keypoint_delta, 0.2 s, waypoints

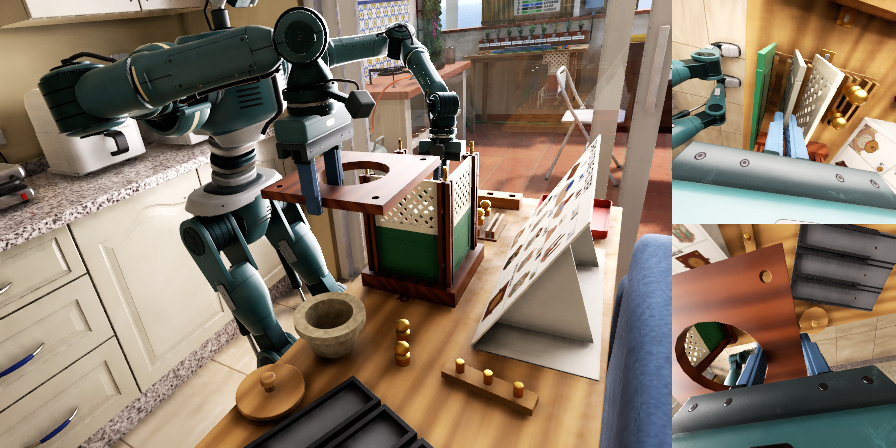R -42 221 554, 0 100 0, -53 0 -85, 44. L 226 431 1070, -9 98 -15, 85 0 -53, 5. Base. Camera 536, -5 43 90, 99 12 0

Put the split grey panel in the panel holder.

R500499500495500493505501510 L501505502511499490486499506
